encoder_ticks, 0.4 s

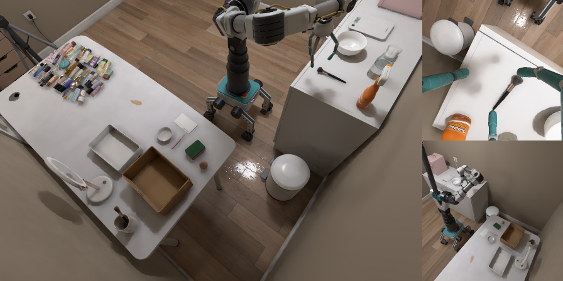R joints 133 31 -114 109 -73 76 165, 493 -48 156, 17 -2 -99, 7 100 -1, 91, tips 0 -50 200, 45 26 200, -45 26 200. Torso joints 245. Base. Camera 627 -1017 1048, -33 31 -89, 82 56 -11
3558,2402,756,3294,1216,2907,3929,91,0,-50,200,45,26,200,-45,26,200,245,0,0,2048

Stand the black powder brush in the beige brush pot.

3488,2274,748,3181,1162,2853,3971,53,0,-30,200,28,16,200,-28,16,200,245,0,0,2048
